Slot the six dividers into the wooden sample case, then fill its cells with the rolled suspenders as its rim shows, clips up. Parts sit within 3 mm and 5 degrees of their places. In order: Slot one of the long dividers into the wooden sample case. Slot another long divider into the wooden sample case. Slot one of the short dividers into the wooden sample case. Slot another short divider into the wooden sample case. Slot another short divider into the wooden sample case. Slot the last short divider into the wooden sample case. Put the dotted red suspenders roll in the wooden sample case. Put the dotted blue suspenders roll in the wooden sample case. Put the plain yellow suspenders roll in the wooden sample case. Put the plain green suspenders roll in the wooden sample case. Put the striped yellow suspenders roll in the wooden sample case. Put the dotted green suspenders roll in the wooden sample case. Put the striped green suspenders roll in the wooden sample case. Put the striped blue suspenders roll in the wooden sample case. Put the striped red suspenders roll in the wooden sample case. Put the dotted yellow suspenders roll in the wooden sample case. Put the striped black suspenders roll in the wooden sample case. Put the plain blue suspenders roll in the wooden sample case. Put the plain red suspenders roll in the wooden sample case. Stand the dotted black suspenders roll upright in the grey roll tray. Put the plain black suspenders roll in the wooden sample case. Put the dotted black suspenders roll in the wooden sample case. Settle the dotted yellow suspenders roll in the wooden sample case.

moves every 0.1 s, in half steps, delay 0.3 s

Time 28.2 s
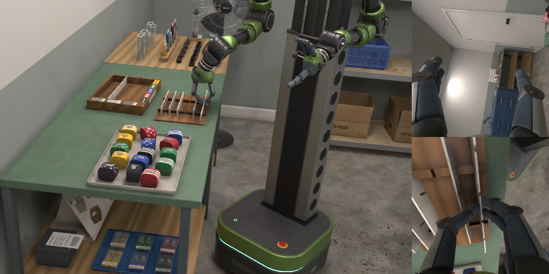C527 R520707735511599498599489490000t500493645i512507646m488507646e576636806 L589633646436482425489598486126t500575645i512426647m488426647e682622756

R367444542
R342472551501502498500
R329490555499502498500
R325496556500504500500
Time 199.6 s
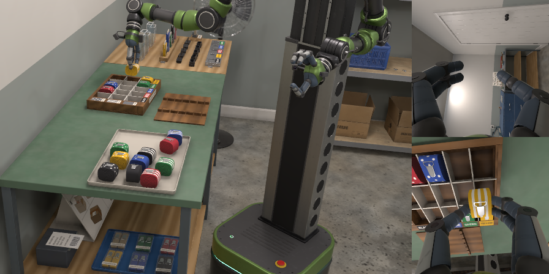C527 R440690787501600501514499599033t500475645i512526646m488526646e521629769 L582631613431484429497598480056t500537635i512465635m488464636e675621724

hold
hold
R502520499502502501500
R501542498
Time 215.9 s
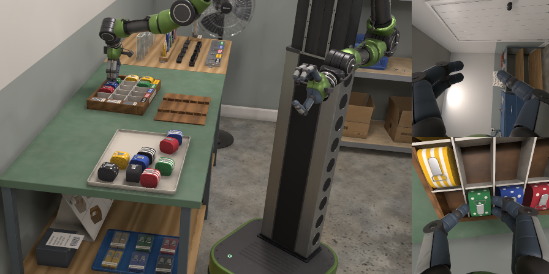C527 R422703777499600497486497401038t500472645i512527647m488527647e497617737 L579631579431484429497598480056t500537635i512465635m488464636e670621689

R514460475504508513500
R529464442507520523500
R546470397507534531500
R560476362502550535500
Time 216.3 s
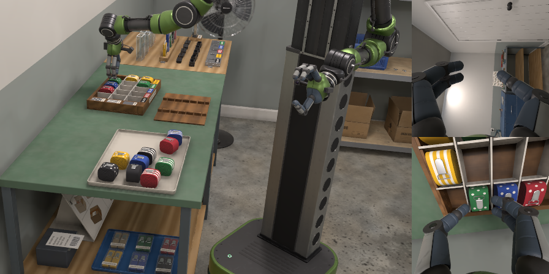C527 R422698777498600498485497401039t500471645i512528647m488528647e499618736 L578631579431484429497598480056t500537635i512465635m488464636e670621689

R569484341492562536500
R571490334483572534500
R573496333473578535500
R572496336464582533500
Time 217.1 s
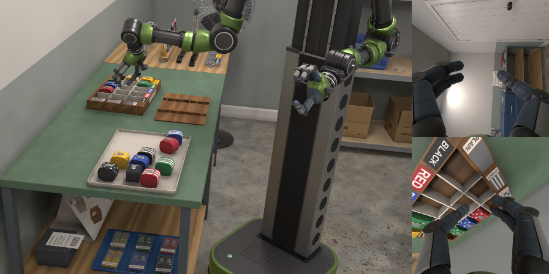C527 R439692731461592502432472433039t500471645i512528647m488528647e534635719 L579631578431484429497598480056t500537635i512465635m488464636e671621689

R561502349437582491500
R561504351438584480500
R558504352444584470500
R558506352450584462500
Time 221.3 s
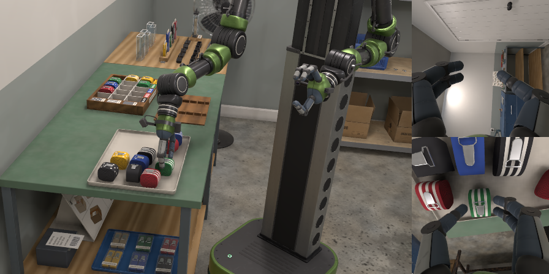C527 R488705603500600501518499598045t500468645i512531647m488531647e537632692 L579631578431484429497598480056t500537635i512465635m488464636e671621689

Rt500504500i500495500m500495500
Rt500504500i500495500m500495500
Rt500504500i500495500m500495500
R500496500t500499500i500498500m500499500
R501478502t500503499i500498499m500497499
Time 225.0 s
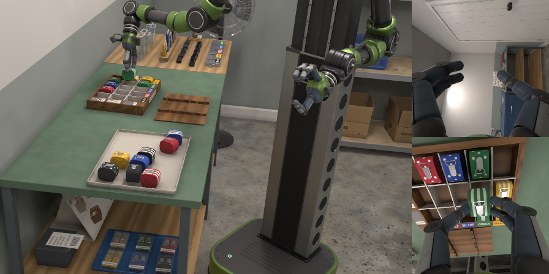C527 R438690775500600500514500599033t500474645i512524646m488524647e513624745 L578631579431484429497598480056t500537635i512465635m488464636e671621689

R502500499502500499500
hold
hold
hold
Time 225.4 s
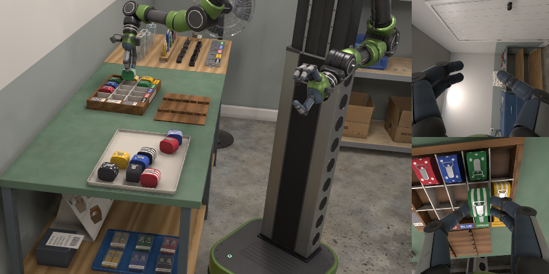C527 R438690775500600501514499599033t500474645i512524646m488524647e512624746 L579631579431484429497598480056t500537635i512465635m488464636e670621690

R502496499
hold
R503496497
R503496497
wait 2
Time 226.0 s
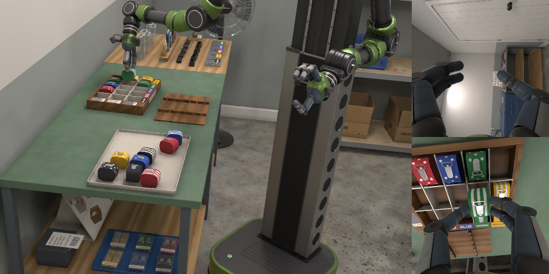C527 R438691775500600501514499599033t500474645i512524646m488524647e512624745 L579631579431484429497598480056t500537635i512465635m488464636e671621689

hold
R503516497
R503536497
R503554497502500499500
R502558499
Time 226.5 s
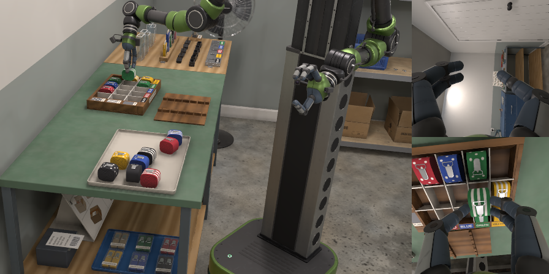C527 R438690775500600501514499599033t500474645i512524646m488524647e513624745 L579631579431484429497598480056t500537635i512465635m488464636e671621689

R502548499
R500532500
R502516499
R502506499
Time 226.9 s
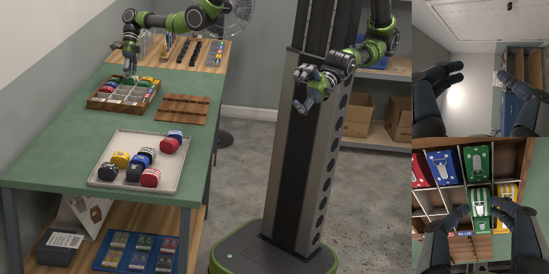C527 R438699775501600502514498599033t500474645i512524646m488524647e511623746 L579631579431484429497598480056t500537635i512465635m488464636e671621689

hold
hold
hold
hold
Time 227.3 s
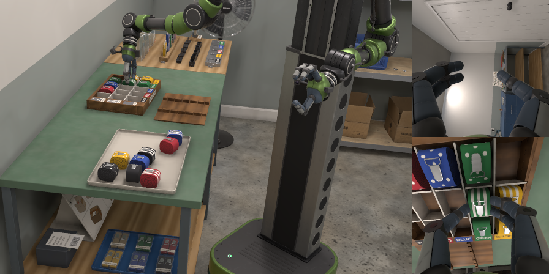C527 R438703775500600502514498599033t500474645i512524646m488524647e510622746 L579631579431484429497598480056t500537635i512465635m488464636e671621689

hold
R502498499t500505499i500497499m500496499
Rt500501500i500499500m500499500
Rt500498500i500501500m500502500
Ri500502500
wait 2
R502496499
R502490499
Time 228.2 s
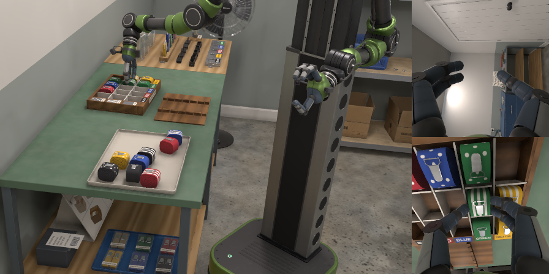C527 R438703775500600502514498599037t500471645i512526646m488526647e510622746 L579631579431484429497598480056t500537635i512465635m488464636e671621689

R502480499
R504466499i500501500m500502500
R510460483
R524458454
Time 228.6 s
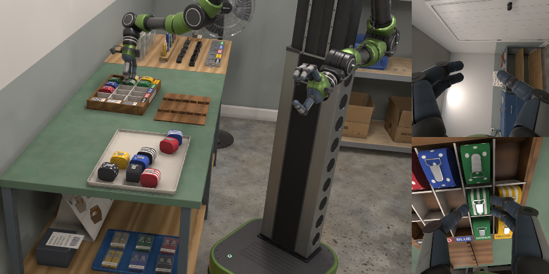C527 R438702775500600502514498599038t500471645i512527646m488526647e510622746 L579631579431484429497598480056t500537635i512465635m488464636e671621689

R542468413500498500500
R561480372500496500500t500500501
R574490346498494501500
R583496331498492501500
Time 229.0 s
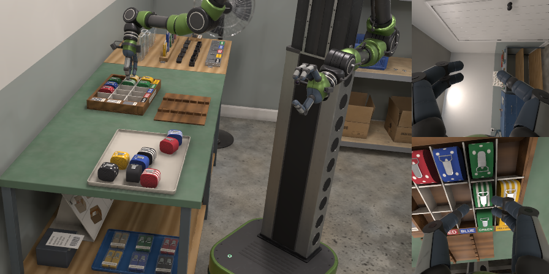C527 R440696771500600502514498599039t500471645i512527646m488528647e514625744 L579631579431484429497598480056t500537635i512465635m488464636e671621689

R586500328498492501500
R585502326498492501500
R584502328498492499500
R584502328498492499500
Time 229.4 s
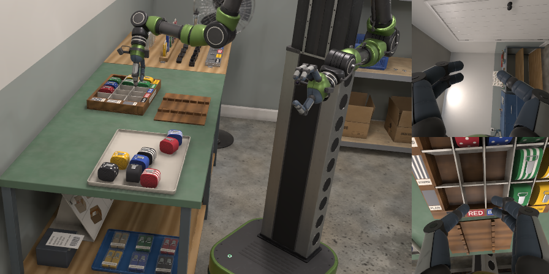C527 R452694745500600502510498599039t500471646i512527646m488528647e530634729 L579631578432484429497598480056t500537635i512465635m488464636e671621689

R582502329498492501500
R584504328498492501500
R582504329498492501500
R584504328498492499500
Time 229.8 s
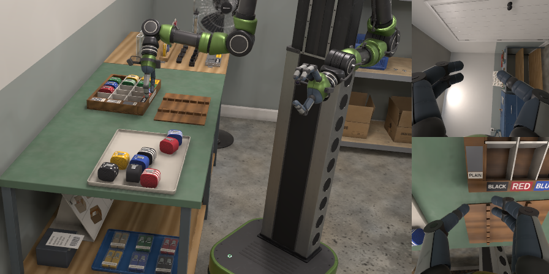C527 R465695716500600502505498600039t500471646i512527646m488528647e549637720 L579631578431484429497598480056t500537635i512465635m488464636e671621689

R582504329498492499500
R581506327496492501500
R577510339496494501500
R567514358
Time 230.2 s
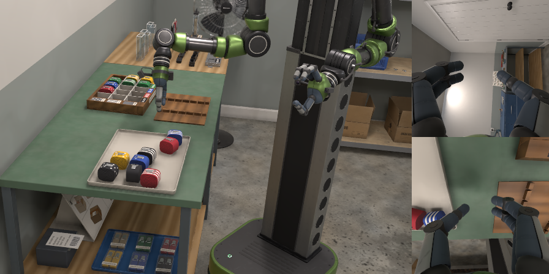C527 R479695687500600503501497600039t500471646i512527646m488528647e563637720 L579631578431484429497598480056t500537635i512465635m488464636e671621689

R549516396
R527516440498498499500
R510512476
hold
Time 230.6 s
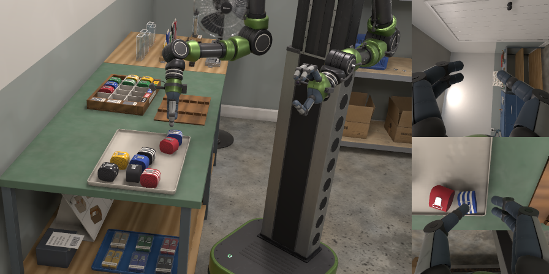C527 R492697660499600502497498600039t500471646i512527646m488528647e563637725 L579631578431484429497598480056t500537635i512465635m488464636e671621689

hold
R500500500
hold
hold
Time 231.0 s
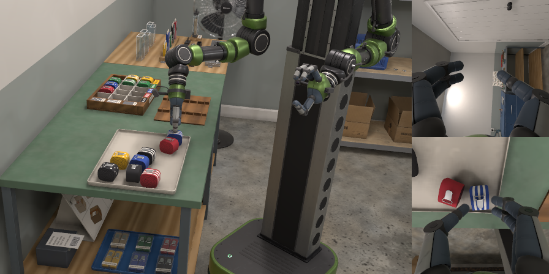C527 R494699655500600502497498600039t500471646i512527646m488528647e561637725 L579631578431484429497598480056t500537635i512465635m488464636e671621689

hold
hold
R499502502
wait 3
R500512500t500497500i500503500m500503500
R500524500500502500500
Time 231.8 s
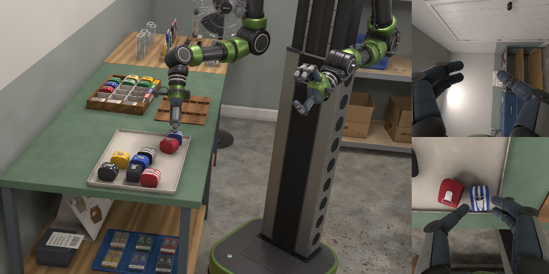C527 R494699655500600501497499600039t500471646i512527646m488528647e561637725 L579631578431484429497598480056t500537635i512465635m488464636e671621689

R500532500i500503500
R502530499
R502522501
hold
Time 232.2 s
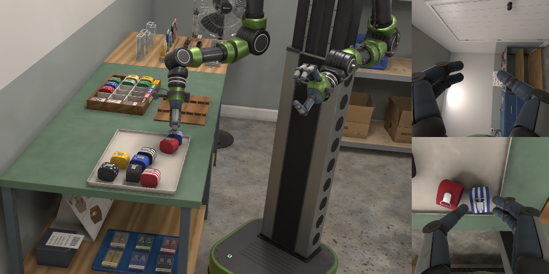C527 R493702655500600501497499600044t500469646i512530647m488530647e561637725 L579631578431484429497598480056t500537635i512465635m488464636e671621689

hold
hold
hold
R500500500t500506500i500495500m500495500
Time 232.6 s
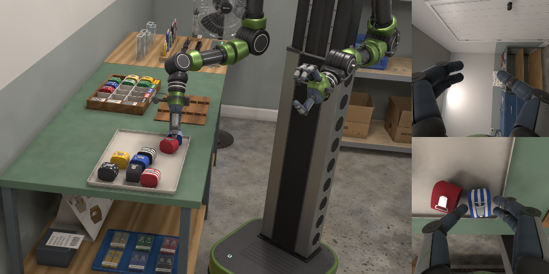C527 R494705655500600501497499600045t500469646i512531646m488531647e561637724 L579631578431484429497598480056t500537635i512465635m488464636e671621689

R500502500
Rt500506500i500495500m500495500
Rt500506500i500495500m500495500
Rt500502500i500499500m500499500
R500496500t500505498i500497499m500496499
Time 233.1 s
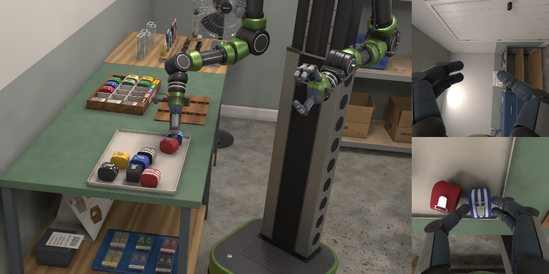C527 R494705655500600501497499600037t500473646i512527646m488527647e561637724 L579631578431484429497598480056t500537635i512465635m488464636e671621689

R501480502t500509497i500494498m500493498
R500458500t500511496i500492498m500492497
R501430502t500510497
R498414507i500492498m500491498
R480420539
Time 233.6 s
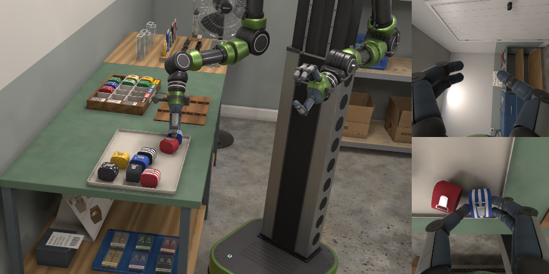C527 R494704655500600501497499600034t500475645i512526646m488526647e561637724 L579631578431484429497598480056t500537635i512465635m488464636e671621689

R458438579500502500500
R433464623500504500500
R418482650500506500500
R412492665500508500500
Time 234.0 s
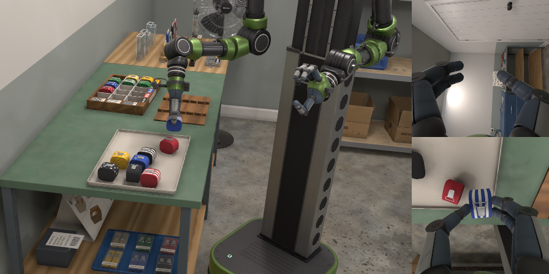C527 R492691658500600501497499600033t500476645i512526646m488526647e562637725 L579631578431484429497598480056t500537635i512465635m488464636e671621689

R407498670502508499500
R407500670502508501500
R408500672502508501500
R408500672502510501500
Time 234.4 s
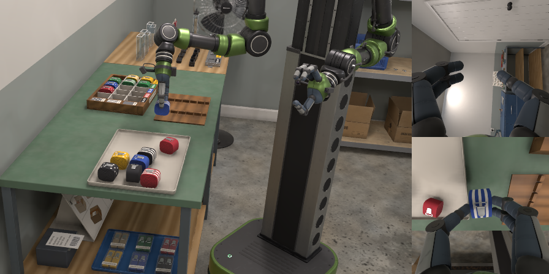C527 R478687683500600500501500600033t500476645i512526646m488526647e563637722 L579631579431484429497598480056t500537635i512465635m488464636e671621689

R406500673502510499500
R406500673502510499500
R406498673502508499500
R406500673502508501500
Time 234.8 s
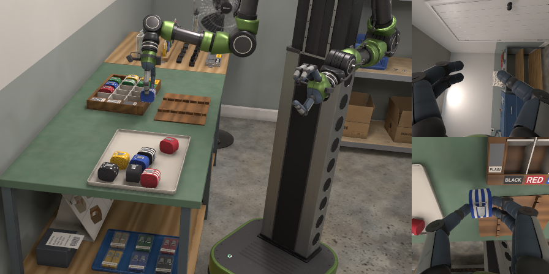C527 R463688712500600500506500600033t500476645i512526646m488526647e552638719 L579631578431484429497598480056t500537635i512465635m488464636e671621689

R409502670502508501500
R421506652
R434510625502504499500
R458510579
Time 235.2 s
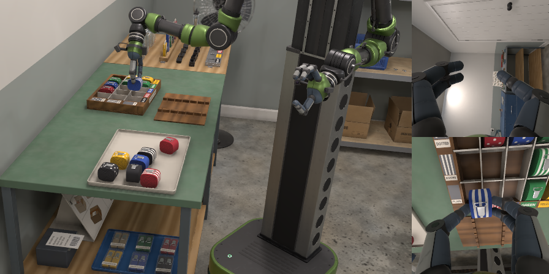C527 R447688741500600500512500599033t500476645i512526646m488526647e532635726 L579631579431484429497598480056t500537635i512465635m488464636e671621689

R480508539
hold
R502502501
hold
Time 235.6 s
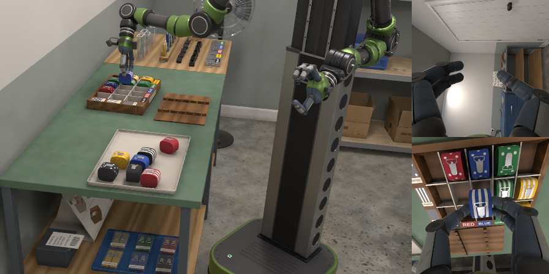C527 R436690760501600500514500599033t500476645i512526646m488526647e516627738 L578631579431484429497598480056t500537635i512465635m488464636e671621689

hold
hold
hold
R501520498502500501500
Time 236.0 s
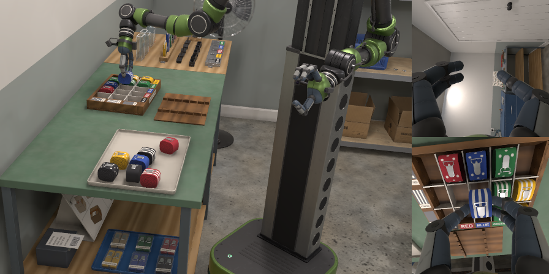C527 R436691761500600501514499599033t500476645i512526646m488526647e515627739 L579631579431484429497598480056t500537635i512465635m488464636e670621690

R501542496504500501500
R503558495
R501556498
R502544499
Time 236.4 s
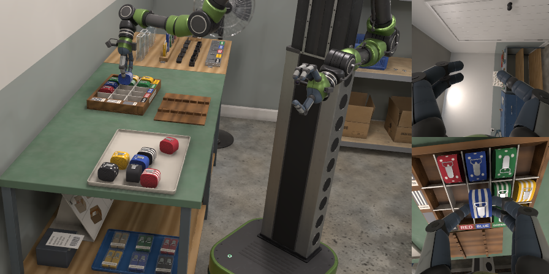C527 R436692761500600502514498599033t500476645i512526646m488526647e515627739 L579631579431484429497598480056t500537635i512465635m488464636e671621689

R502530499
R502516499
hold
hold
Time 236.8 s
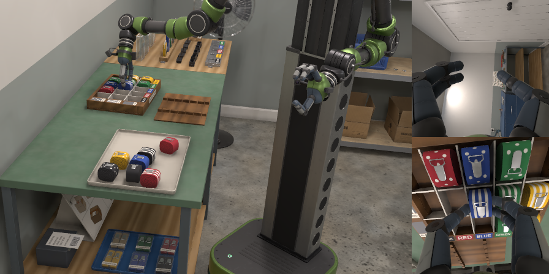C527 R436702761500600503514497599033t500476645i512526646m488526647e514626739 L579631579431484429497598480056t500537635i512465635m488464636e671621689

hold
hold
hold
hold
hold
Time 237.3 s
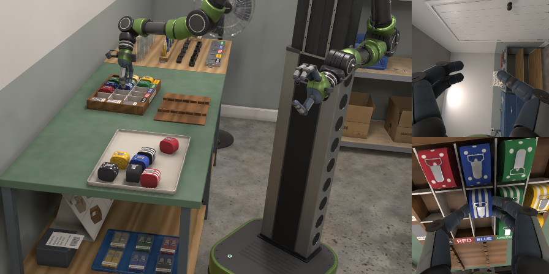C527 R436703761500600503514497599033t500476645i512526646m488526647e513626739 L579631579431484429497598480056t500537635i512465635m488464636e671621689

hold
R504496499
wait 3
Rt500507498i500493498m500493498
Rt500502500i500498500m500498500
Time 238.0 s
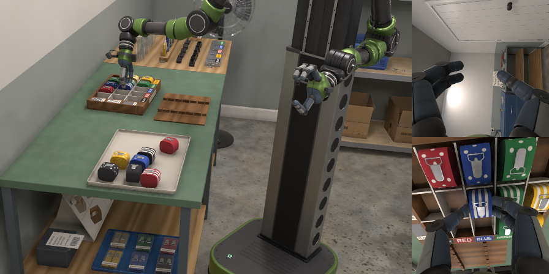C527 R436703761500600503514497599033t500476645i512526646m488526647e513626739 L579631579431484429497598480056t500537635i512465635m488464636e671621689

Rt500499500i500501500m500501500
Rt500498500i500502500m500502500
Ri500502500m500502500
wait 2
R502492499i500499500
